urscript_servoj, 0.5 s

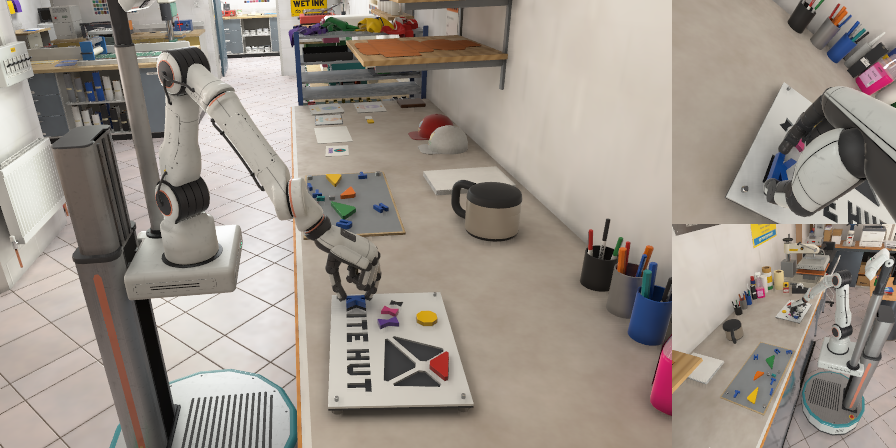R joints 46 10 122 46 32 -92, 497 -305 57, 1 0 -100, 99 -12 1, 25, tips 21 33 176, 22 95 178, 9 64 89, -14 61 79, -31 59 72. Torso joints 530. Base. Camera 378 -1397 764, 6 90 -43, 100 -9 -4
servoj([0.8003, 0.1708, 2.1307, 0.7979, 0.5664, -1.6008])
rq_move(208)
set_thumb([0.021, 0.033, 0.176])
set_index([0.022, 0.095, 0.178])
set_middle([0.009, 0.064, 0.089])
set_ring([-0.014, 0.061, 0.079])
set_little([-0.031, 0.059, 0.072])
set_torso([0.530])
set_base([0.000, 0.000, 0.0000])

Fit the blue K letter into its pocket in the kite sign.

servoj([0.7956, 0.1804, 2.1343, 0.8203, 0.5546, -1.6160])
rq_move(236)
set_thumb([0.021, 0.044, 0.174])
set_index([0.023, 0.085, 0.176])
set_middle([0.009, 0.063, 0.089])
set_base([0.000, 0.000, -0.0004])
